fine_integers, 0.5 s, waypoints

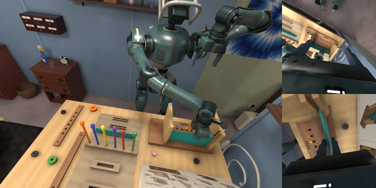R 569 74 121, 5 17 -98, 97 -25 1, 18. L 341 91 416, 0 0 -100, 0 100 0, 110. Base. Camera 858 -317 719, -71 15 -69, 13 99 9
56867,7352,12138,-23882,-18586,-2227,1809,34090,9093,41554,-26,31407,-21,11000,0,0,0

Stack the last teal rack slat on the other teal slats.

56668,7378,14138,-23831,-18594,-2208,1816,34098,9102,41467,-29,31410,-30,11000,-4,-21,1
